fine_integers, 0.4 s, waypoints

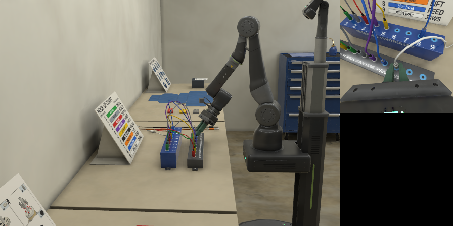R 414 -3 878, 59 26 -76, 41 -91 1, 12. Base. Camera 381 1944 1487, 8 -96 -25, -100 -8 -2
41365,-331,87850,-27638,-5880,-10195,1219,0,0,0

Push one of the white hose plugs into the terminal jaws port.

41336,-357,85904,-27649,-5891,-10184,21,3,-8,-1
